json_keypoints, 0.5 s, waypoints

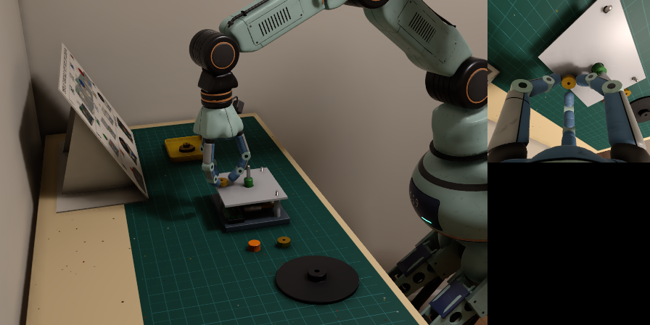R 561 139 84, -1 0 -100, -37 93 0, 29, tips 0 -23 146, 18 11 146, -20 12 146. Base. Camera 779 1306 621, -20 -90 -40, -97 23 -3
{"arm": {"points": [562.0, 139.1, 204.2, 570.0, 115.9, 84.2, 552.0, 161.3, 84.2], "thumb": [0.0, -23.3, 146.2], "index": [18.2, 11.1, 145.9], "middle": [-19.5, 11.7, 146.3]}, "base": [0.0, 0.0, 0.000]}

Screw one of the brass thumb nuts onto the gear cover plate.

{"arm": {"points": [561.5, 139.3, 196.4, 580.7, 137.3, 76.3, 540.2, 139.6, 76.6], "thumb": [0.0, -19.3, 146.2], "index": [15.0, 8.2, 146.7], "middle": [-15.5, 9.7, 146.3]}}
